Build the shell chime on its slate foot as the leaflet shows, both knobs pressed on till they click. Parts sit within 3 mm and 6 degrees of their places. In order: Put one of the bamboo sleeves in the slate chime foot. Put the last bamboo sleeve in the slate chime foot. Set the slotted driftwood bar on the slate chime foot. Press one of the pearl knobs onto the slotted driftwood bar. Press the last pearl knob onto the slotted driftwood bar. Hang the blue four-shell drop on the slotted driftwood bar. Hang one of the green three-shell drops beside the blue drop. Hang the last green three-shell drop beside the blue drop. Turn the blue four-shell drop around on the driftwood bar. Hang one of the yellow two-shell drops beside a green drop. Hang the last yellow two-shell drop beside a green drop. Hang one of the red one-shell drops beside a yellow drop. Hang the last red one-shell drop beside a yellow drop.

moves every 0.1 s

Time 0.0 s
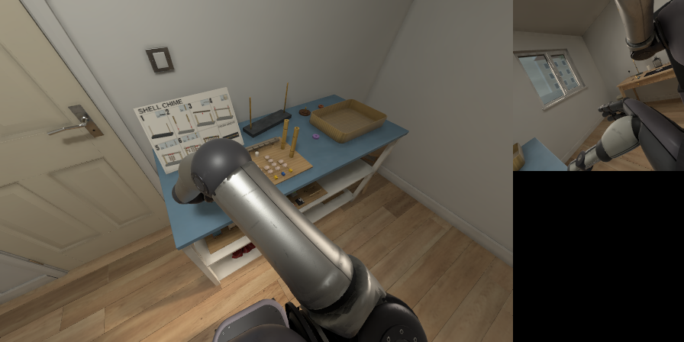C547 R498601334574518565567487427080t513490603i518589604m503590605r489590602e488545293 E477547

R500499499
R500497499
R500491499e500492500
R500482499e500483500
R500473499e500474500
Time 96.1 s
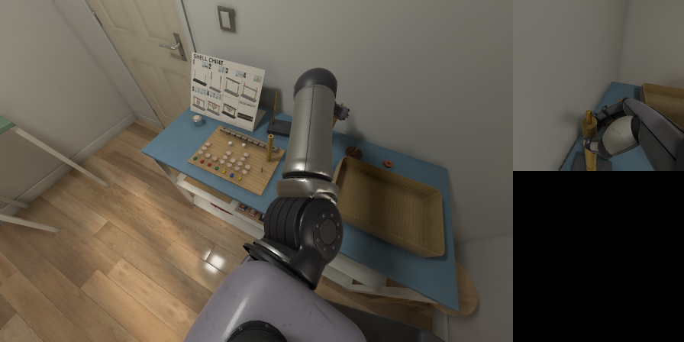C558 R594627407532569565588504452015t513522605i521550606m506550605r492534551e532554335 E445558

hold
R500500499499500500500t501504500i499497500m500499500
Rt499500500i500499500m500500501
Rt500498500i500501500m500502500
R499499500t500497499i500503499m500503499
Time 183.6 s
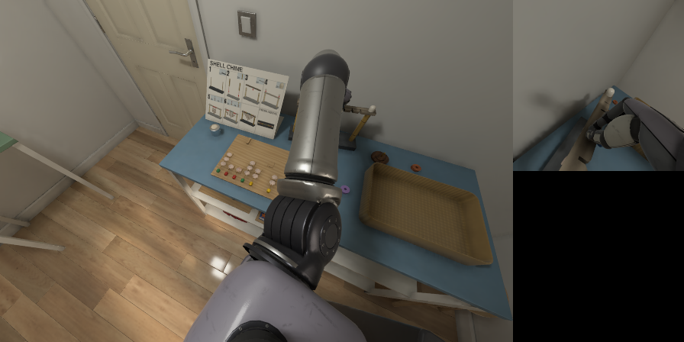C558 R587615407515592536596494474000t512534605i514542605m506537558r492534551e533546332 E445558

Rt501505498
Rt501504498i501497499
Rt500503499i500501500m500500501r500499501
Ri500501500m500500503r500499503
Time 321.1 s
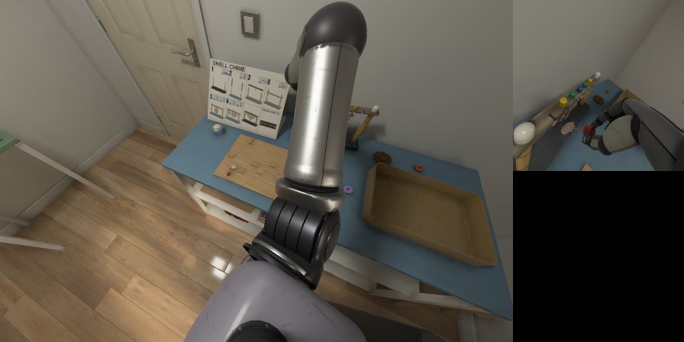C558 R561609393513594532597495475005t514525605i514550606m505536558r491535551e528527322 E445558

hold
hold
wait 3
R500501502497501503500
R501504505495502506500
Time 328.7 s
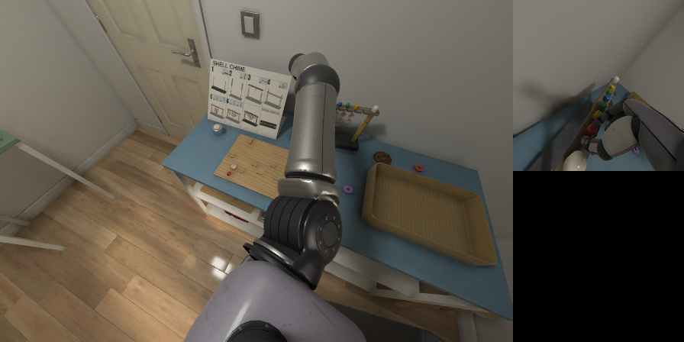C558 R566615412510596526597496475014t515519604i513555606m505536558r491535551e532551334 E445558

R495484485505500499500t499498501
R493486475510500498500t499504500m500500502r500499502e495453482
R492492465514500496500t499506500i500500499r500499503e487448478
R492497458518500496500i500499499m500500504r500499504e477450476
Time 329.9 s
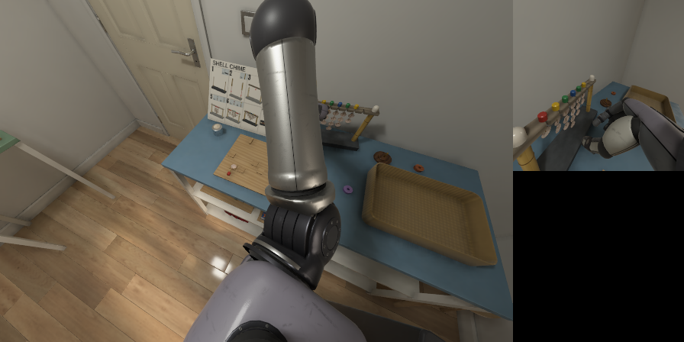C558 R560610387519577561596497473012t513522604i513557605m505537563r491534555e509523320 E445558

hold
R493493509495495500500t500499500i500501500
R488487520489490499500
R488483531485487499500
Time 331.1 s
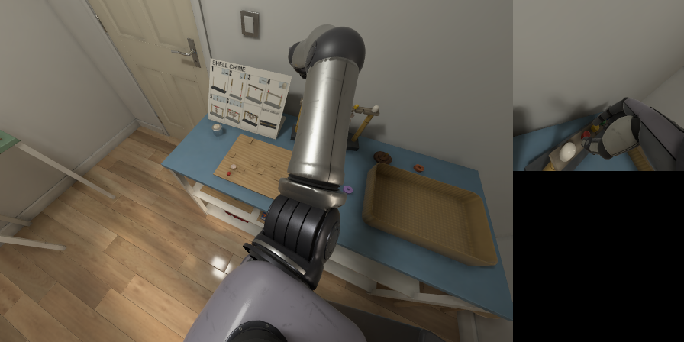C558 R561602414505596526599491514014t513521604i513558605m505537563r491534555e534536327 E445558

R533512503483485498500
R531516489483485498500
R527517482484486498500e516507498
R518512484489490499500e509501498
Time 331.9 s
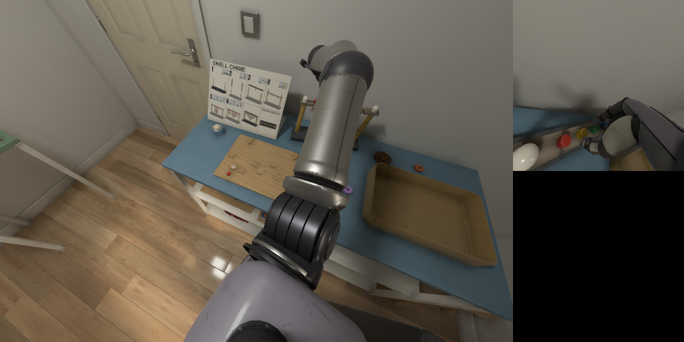C558 R574609411504600502593495536014t513521604i513558605m505537563r491534555e542543328 E445558

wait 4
R499504499500499499500
R499510500
R499513500
R500513500
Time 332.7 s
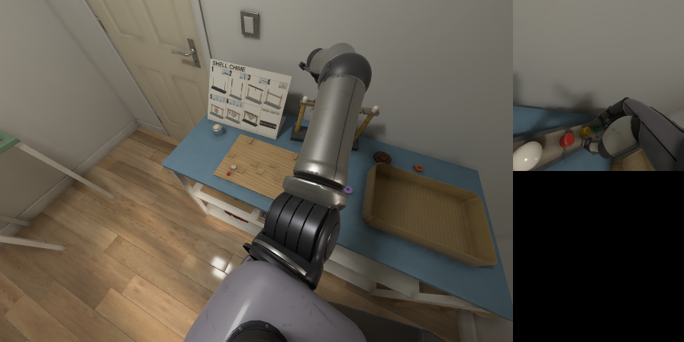C558 R574612411505600502593495537014t513521604i513558605m505537563r491534555e541545329 E445558

R499508499
hold
hold
Rt500504500i500496500
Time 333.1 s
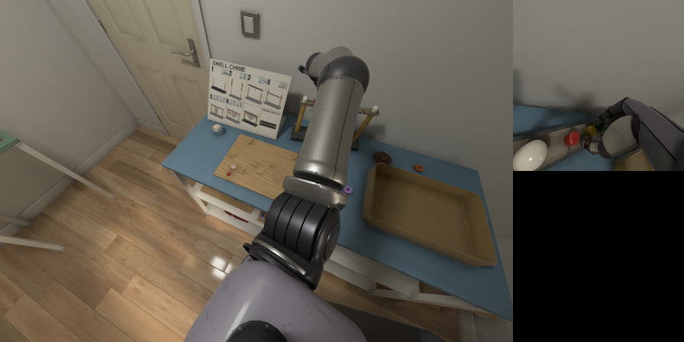C558 R574614411505600502593495537014t513521604i513558605m505537563r491534555e541546329 E445558

Rt500505500i500495500
Rt500505500i500495500
Rt500505500i501495500
Rt500504500i501495500
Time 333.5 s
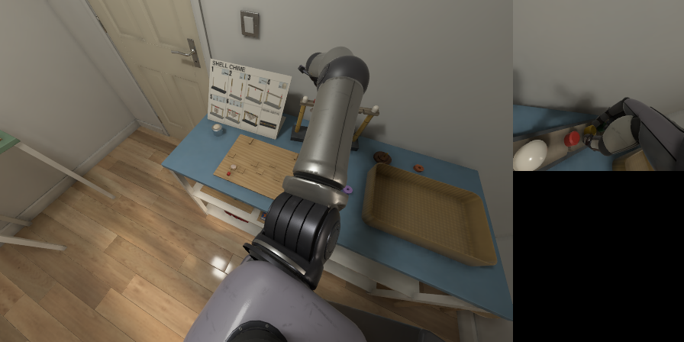C558 R574614411505600502593495537006t513526605i513553606m505537563r491534555e541546329 E445558

Rt499500500i500496500
Rt500504498i500495498m500500499r500500499
Ri500496498m500500497r500500498
Rt501508498i501495498
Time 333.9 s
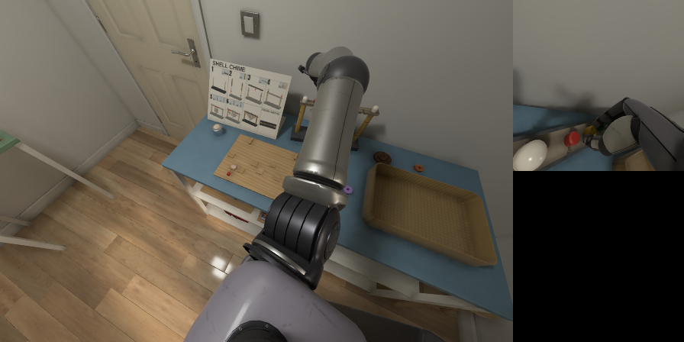C558 R574614411505600502593495537005t513526604i513551605m505537562r491534554e541546329 E445558

Ri501495499m500500497r500500498
Rt501506499m500500497r500500498
Rt500506499
hold
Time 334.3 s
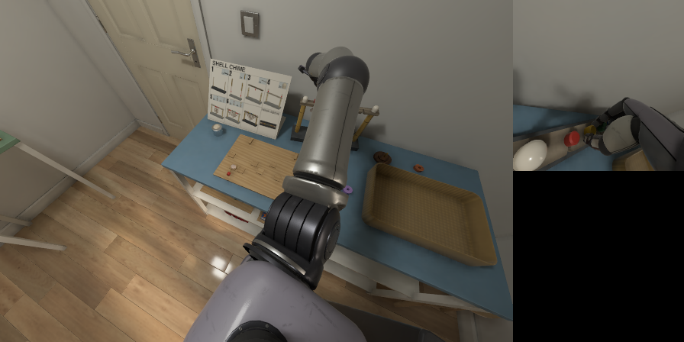C558 R574614411505600502593495537005t513527604i513551606m505537558r491534552e541546329 E445558

hold
R499499499500504500500
R499499499500509500500
R499499498500513500500
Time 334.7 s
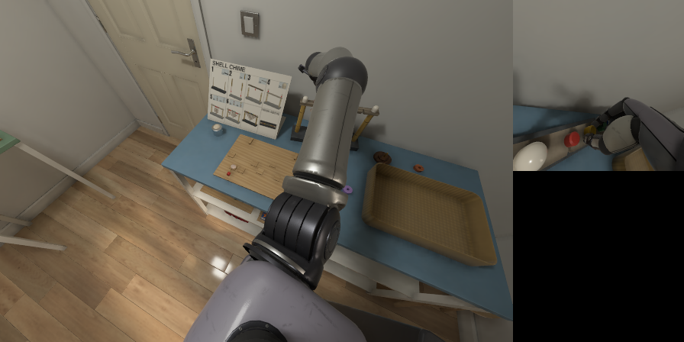C558 R574614411505600502594495534005t513527605i513551606m505537558r491534552e541547330 E445558

R499499498500513500500
R499499498500509500500
hold
R500499498500502500500
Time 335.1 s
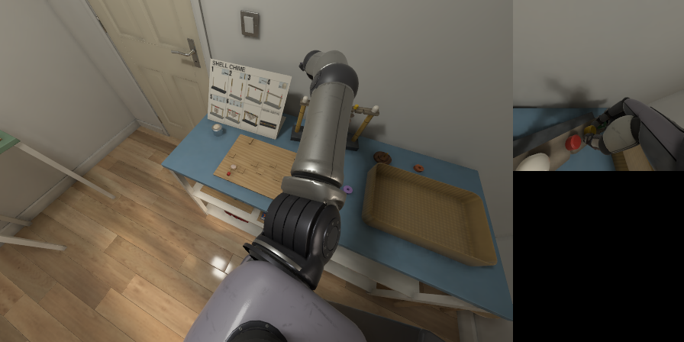C558 R574614411505600501597495522005t513527605i513551606m505537558r491534552e539550331 E445558

hold
hold
hold
Rt500503499i500497499
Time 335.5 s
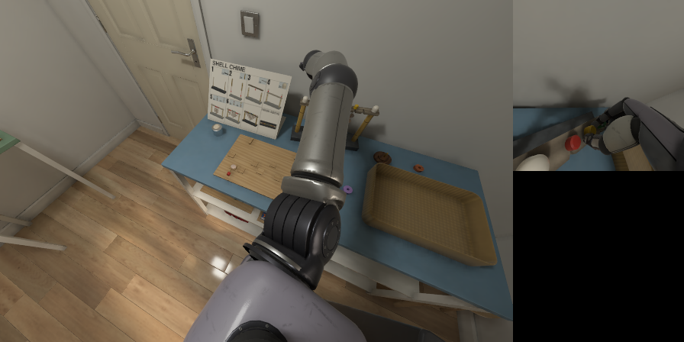C558 R574614411505600501597495522005t513527605i513551606m505537558r491534552e539550332 E445558

Rt501500500i500499500
Rt500498500i500502500
Rt500497500i500503500
Rt500496500i500504500
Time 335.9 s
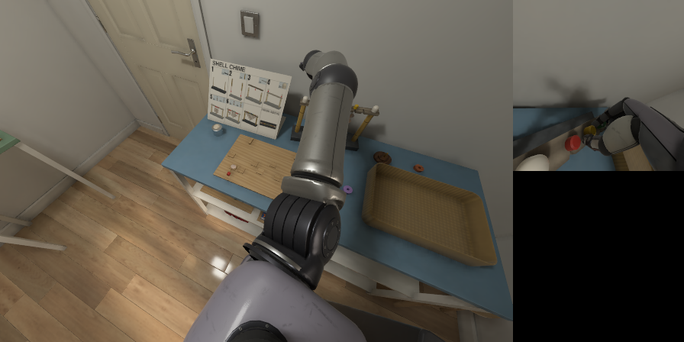C558 R574614411505600501597495522008t513525605i513553606m505537558r491534552e539550332 E445558

Rt500495500i500506500m500500501r500500501
Rt500497500i500504500m500500502r500500502
Rr500500503
Ri499500500m500500502
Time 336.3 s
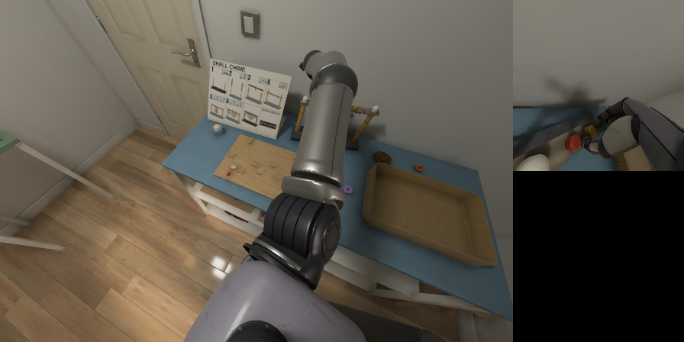C558 R574614411505600501597495522014t513521605i513558606m505537560r491534554e539550332 E445558

Rm500500502
R499495499r500500501
R499488499
R495484500500498499500m500500501
R489486501500496499500
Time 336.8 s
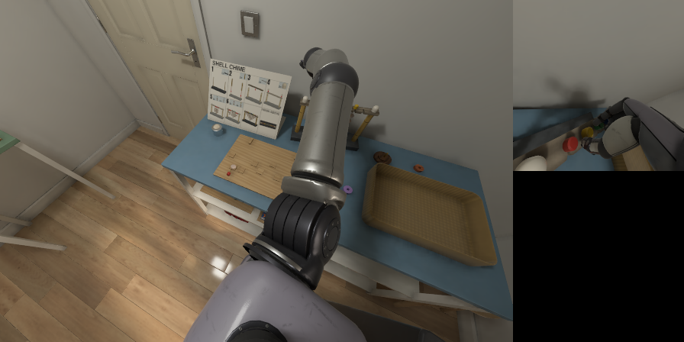C558 R574611411505600501597495522014t513521605i512558606m505537561r491534555e539549331 E445558

R482491502500493500500
R476496504500491500500m500500501
R478498504500492500500
hold
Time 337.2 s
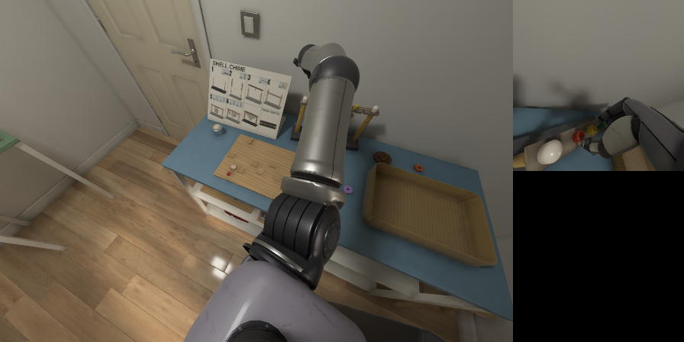C558 R567609413505600501595494531014t513521605i512558606m505537562r491534555e538546331 E445558

R493499500
hold
hold
hold
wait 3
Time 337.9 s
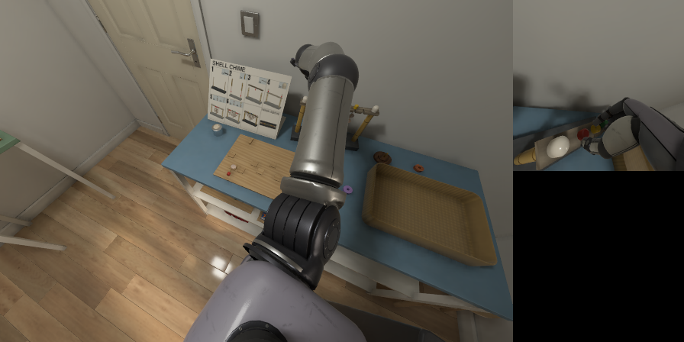C558 R566609413505600502595494532014t513521605i512558606m505537562r491534555e537546331 E445558

R499504499
R499509499
R499512499
R500511499
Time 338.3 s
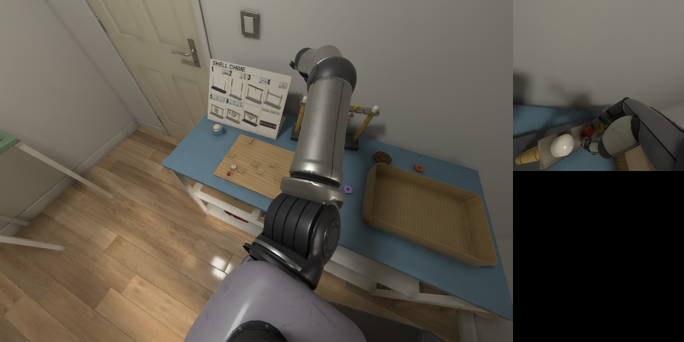C558 R566612413505600501595494532014t513521605i512558606m505537562r491534555e537547331 E445558

R500507499
hold
R499500498
Rt500505500i500494500
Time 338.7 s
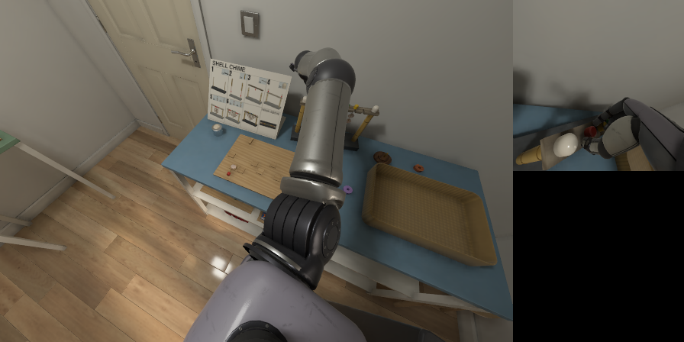C558 R566614413505600502595494532014t513521605i512558606m505537562r491534555e537548331 E445558

Rt500506500i501493500
Rt500506500i501493500
Rt500506500i501493500
Rt500501499i500496499
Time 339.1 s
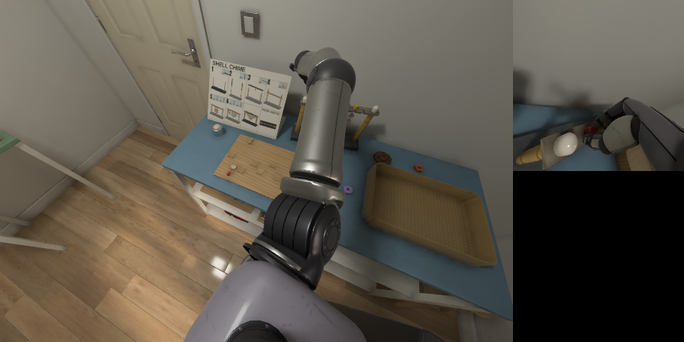C558 R565614413505600502595494532005t513526605i513551607m505537562r491534555e537548331 E445558

Rt500505499i500494498m500500499r500500499
Rm500500497r500500498
Rt501508498i501494498
Rm500500497r500500498
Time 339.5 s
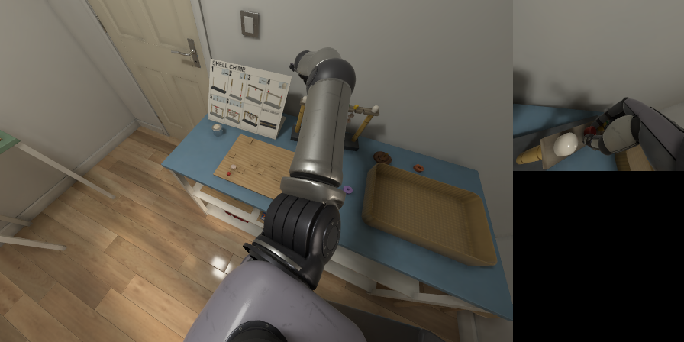C558 R565614413505600502595494532005t513526605i513550606m505537560r491534554e537548331 E445558

hold
Rm500500498r500501498
hold
hold
R499499498500505500500
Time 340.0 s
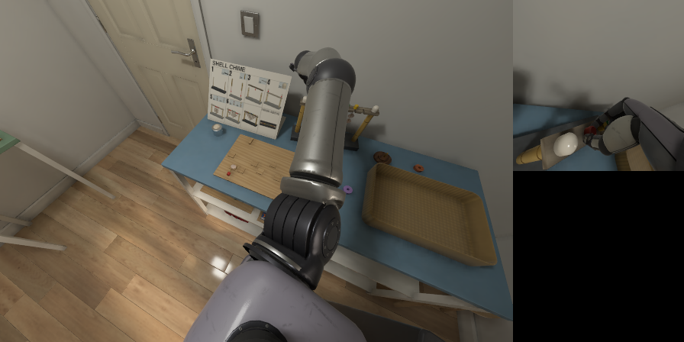C558 R565614413505600502595494532005t513526605i513550606m505537558r491535551e537548331 E445558

R499499498500509500500
R499499498500509500500
hold
hold
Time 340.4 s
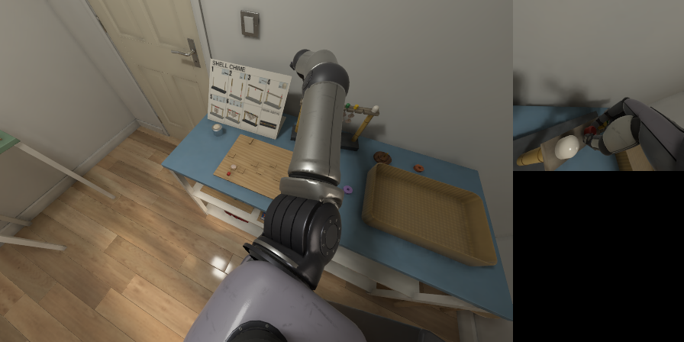C558 R565614413505600501597495524005t513526605i513550606m505537558r491535551e536550332 E445558

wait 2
Rt500503499i500497499
Rt501500500i500499500
Rt500499500i500502500
Rt500497500i500503500
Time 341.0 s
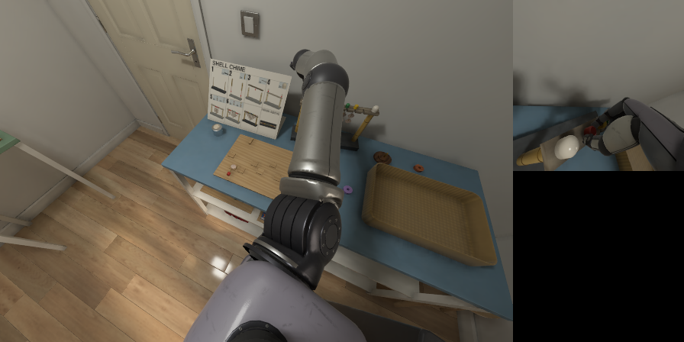C558 R565614413505600501597495524006t513525605i513551606m505537558r491535551e535550333 E445558

Rt500496500i500504500
Rt500495500i500506500m500500501r500500501
Rt500497500m500500502r500499502
Rt500499500r500499503
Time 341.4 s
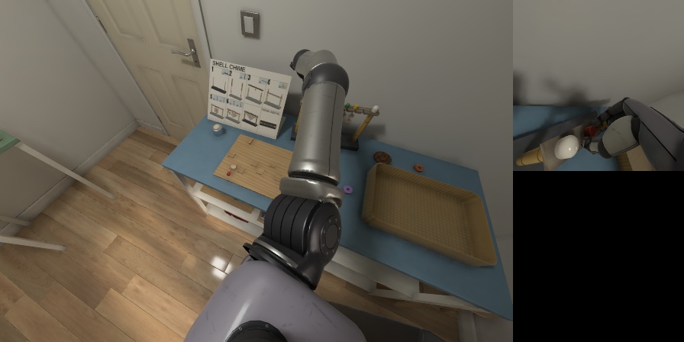C558 R565614413505600501597495524014t513520605i513557606m505537559r491535552e535550333 E445558

Rm500500502r500499503
Rm500500502
R500495498
R500489499
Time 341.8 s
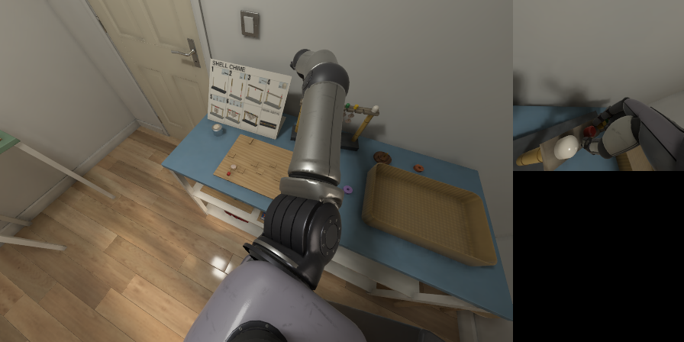C558 R565613413505600501597495524014t513521605i513558606m506537561r491534555e536550333 E445558

R499484495502501500500m500500501
R498484489506502501500e503472489
R497488480511504501500e501458482
R499492471516506502500e496450477
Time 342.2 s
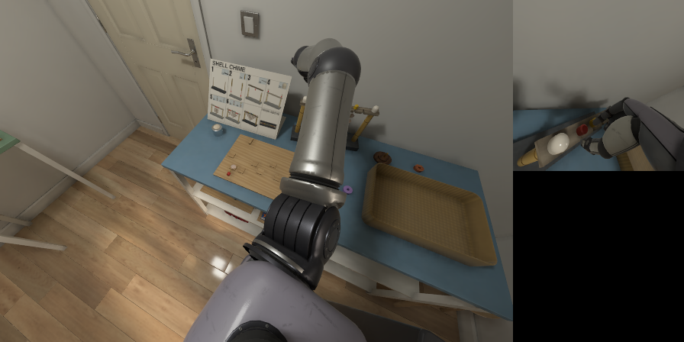C558 R565609410505600509598493521014t513521605i513558606m506537562r491534555e536542330 E445558

R500495464519507503500m500500501
R501496461520508503500
R501498460520508503500
R500498460521508503500
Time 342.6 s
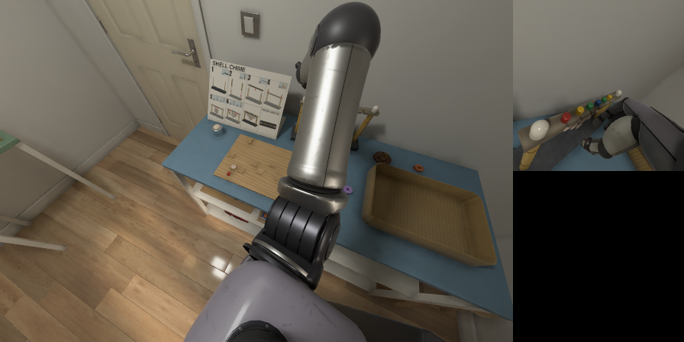C558 R565608399504595531599492511014t513521605i513558606m506537562r491534555e531526321 E445558

R499499461521508504500
R498498462521508504500
R498499467516507504500e439498496
R498500478510505503500e456503499
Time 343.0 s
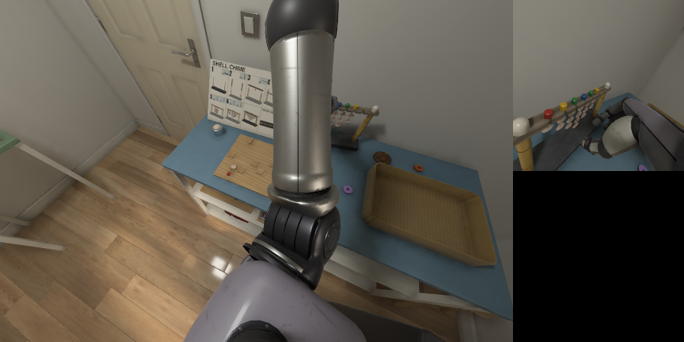C558 R565607388504586551600495502014t513521605i513558606m506537563r491534555e514520318 E445558

hold
hold
hold
hold
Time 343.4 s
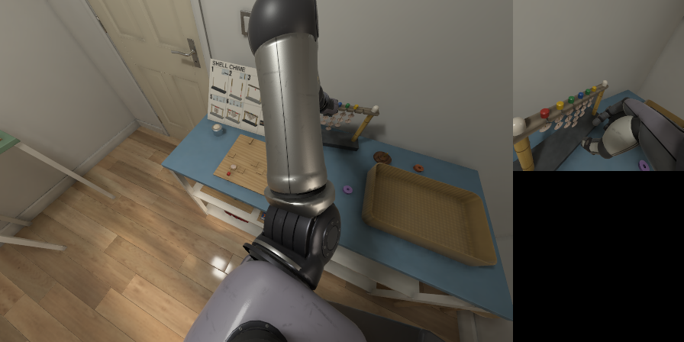C558 R565608386503585553600496500014t513521605i513558606m506537563r491534555e509521317 E445558

hold
hold
hold
hold
R491508485t500498500i500501500e481505500
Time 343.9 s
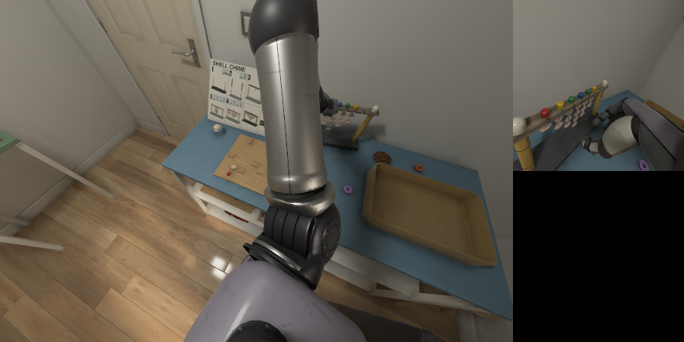C558 R565607386503585553600496500014t513521605i513558606m506537563r491534555e509521317 E445558

R480517471e478502496
R465524462
R454526463
R448526466
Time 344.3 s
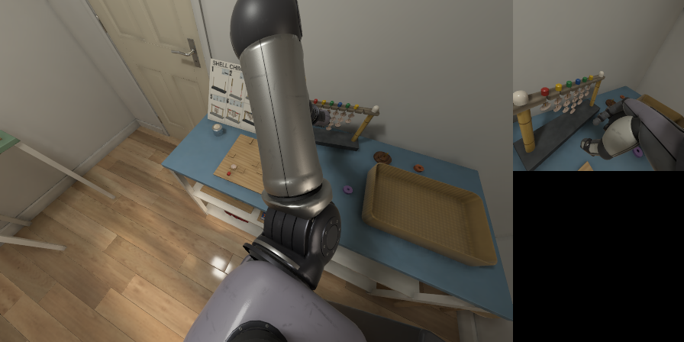C558 R555614377504585553600496500016t513519605i513559606m506537563r491534555e503520315 E445558

R444526469
R442526471501502499500
R441526471504504499500
R441527472508507498500
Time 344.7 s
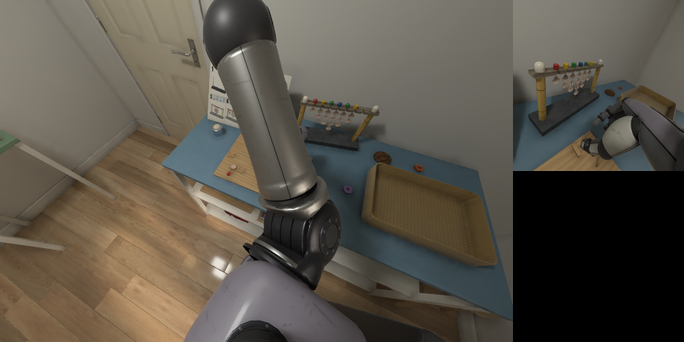C558 R536623367505584555600495498017t513519605i513559606m506537563r491534555e493523314 E445558

R440527472511510498500
R440527473513512498500
R439528473513513498500
R439528473513513498500
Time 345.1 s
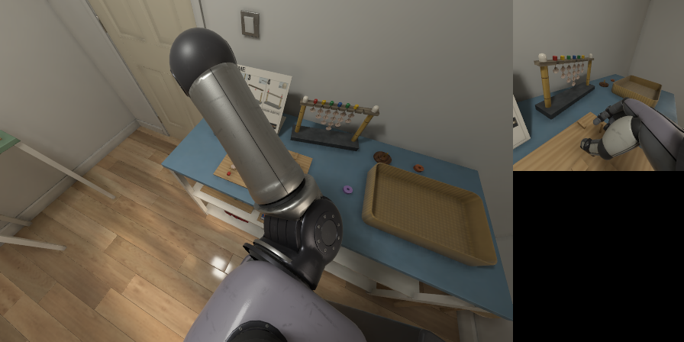C558 R517632359515575565599493485017t513519605i513559606m506537563r491534555e480532313 E445558

R439528474513513497500
R439529474514513497500
R439529475514513498500e465546488
R439530476514513498500
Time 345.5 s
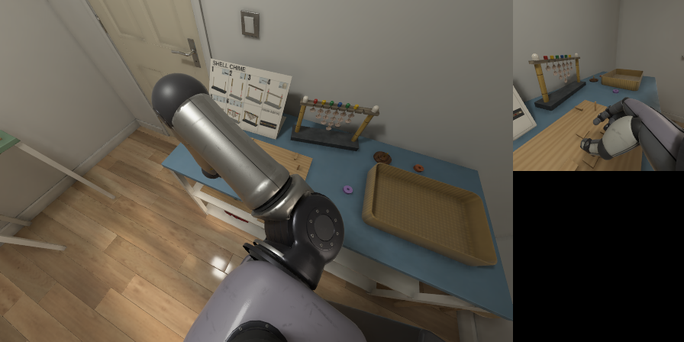C558 R497641352528563573595494469017t513519605i513559606m506537563r491534555e468545310 E445558

R439530477513513498500
R439531477511511498500
R440530479509508499500
R443529481506505499500
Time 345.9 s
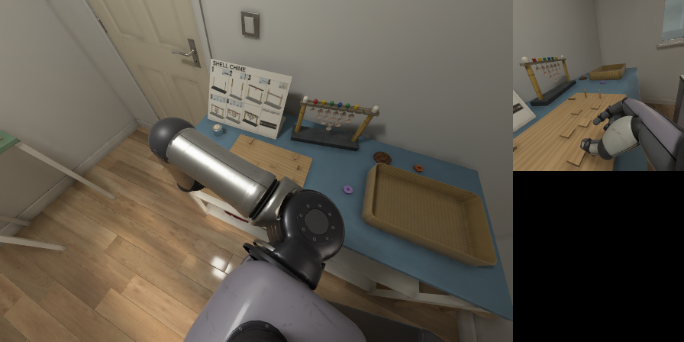C558 R477651345539552576590496456017t513519605i513559606m506537563r491534555e460563306 E445558

R450527484
R466519489
R482509495
hold
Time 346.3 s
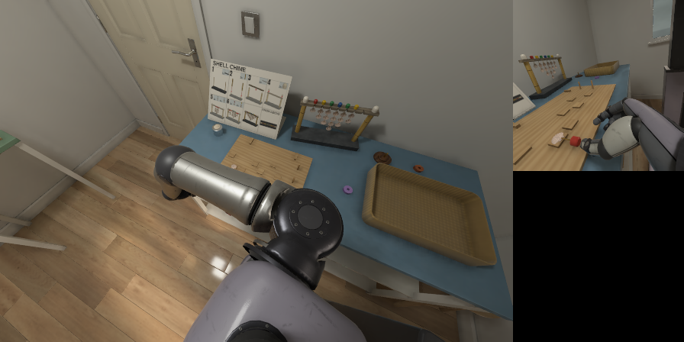C558 R464658341542550576588497454017t513519605i513559606m506537563r491534555e458576302 E445558

hold
hold
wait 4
R501500500
hold
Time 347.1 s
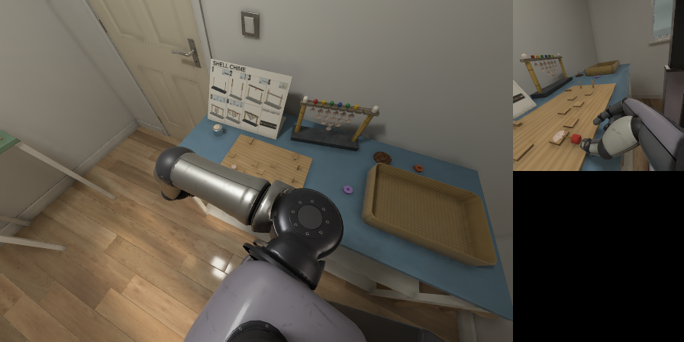C558 R464658341541550576589497454017t513519605i513559606m506537563r491534555e458576302 E445558

hold
hold
R500499499
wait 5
R505506507
R509513514500500501500
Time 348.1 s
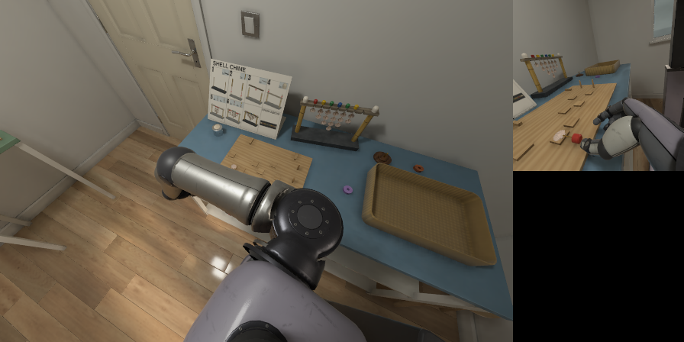C558 R464659343541550576589497454017t513519605i513559606m506537563r491534555e458577302 E445558

R511516518
R510515516
R508512514
R507510511
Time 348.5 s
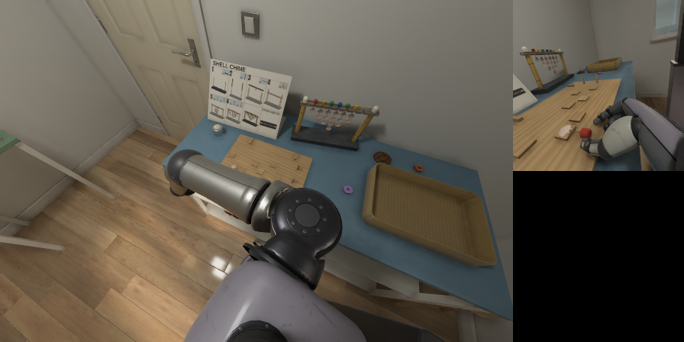C558 R468664348541550576589498454017t513519605i513559606m506537563r491534555e461582304 E445558

R505507508
hold
hold
Rt500506500i500494500
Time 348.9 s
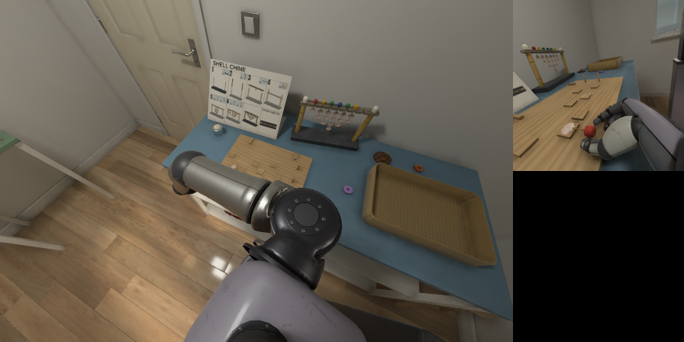C558 R468666350541550576589498454016t513519605i513559606m506537563r491534555e462585305 E445558

Rt500507500i500493500
Ri500493500
Rt499506499i500492499
Rt499505500i500493500
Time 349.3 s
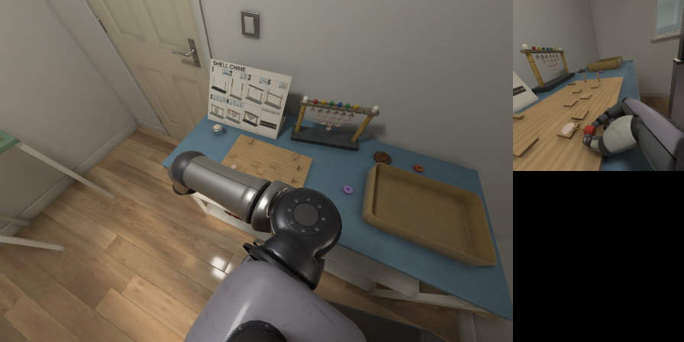C558 R468666350541550576589498454006t513525605i513551606m506537563r491534555e462585305 E445558

Rt499502499i500497499
Rt500505499i501494498m500500498r500500499
Rt500505498m500500497r500500498
Rt500508498i501493498
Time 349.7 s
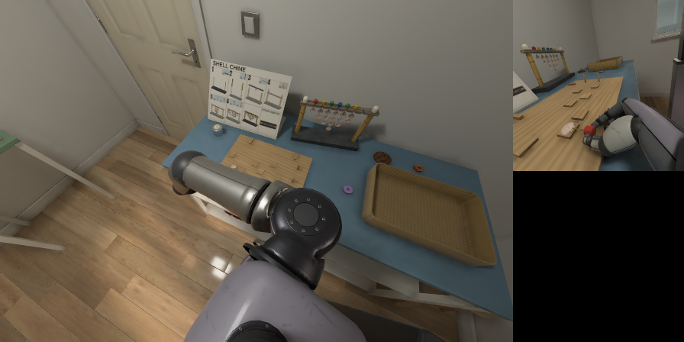C558 R468666350541550576589498454005t513525605i513550606m506537560r491534554e462585305 E445558

Rm500500497r500500498
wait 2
Rm500500499r500501498
R500498499
R500492499
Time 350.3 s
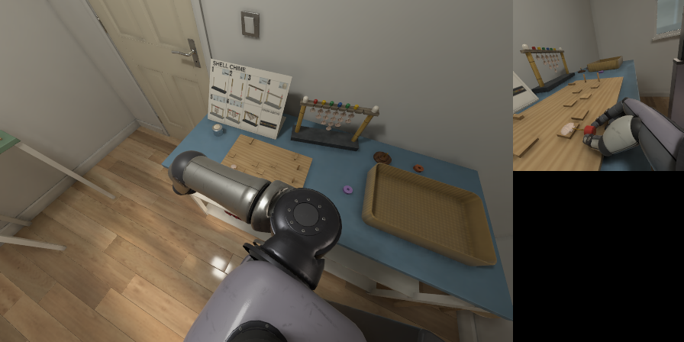C558 R468666350541550576589498454005t513526605i513550606m506537558r491534551e462585305 E445558

R500485499
R500479499
R500478499
R500483499
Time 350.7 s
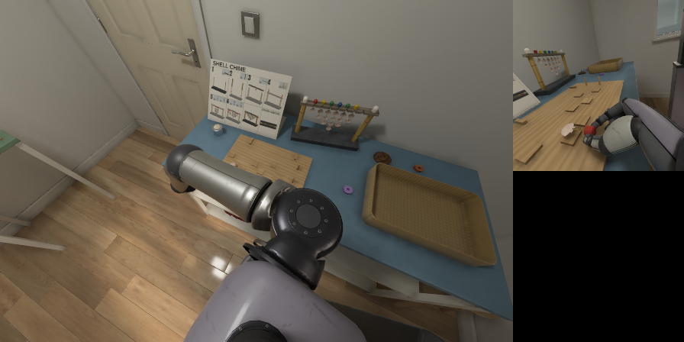C558 R468660350541550576589498454005t513526605i513550606m506537558r491535551e461579306 E445558

hold
hold
hold
hold
R501498502e499499498
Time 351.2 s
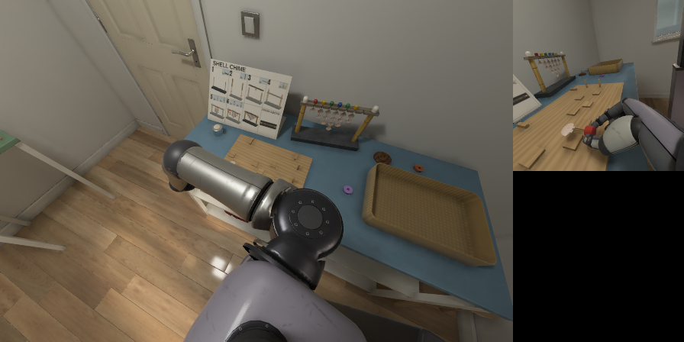C558 R468658350541550576589498454005t513526605i513550606m506537558r491535551e461576306 E445558

R503490514499500500500e501493502
R507475537498499501500e504482508
R516454564497499501500
R529431588495499502500t502507499e523454529
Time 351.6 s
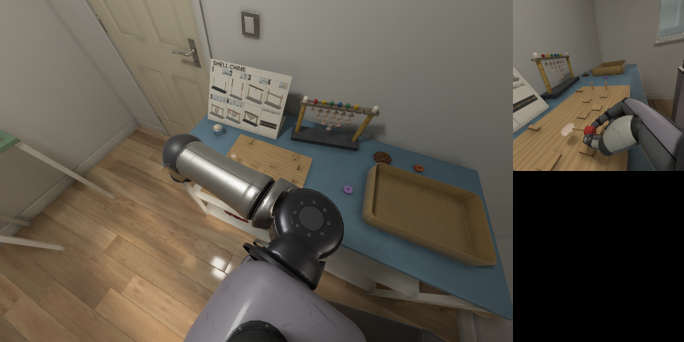C558 R470652360540552576589497455005t512526605i513550606m506537558r491535551e462572309 E445558

R546411602494499503500e531443530
R566396604493498503500e540436529
R584391594493498503500e548435526
R598395577493499503500e554439522
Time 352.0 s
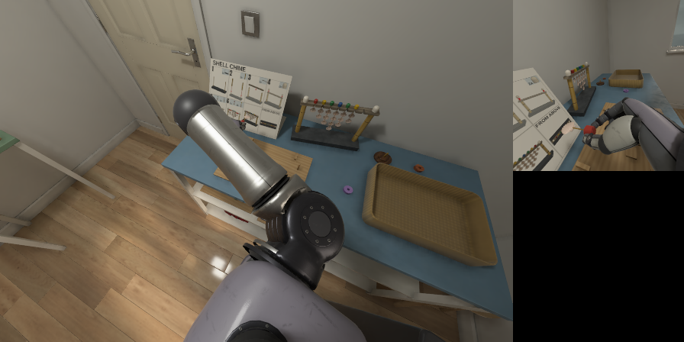C558 R489621393537559572590497456005t514526605i513550606m506537558r491535551e474552318 E445558

R603409557493499503500e554447515
R597428537494499502500e549458509
R579448521495499501500e539470505
R554468509e526481502
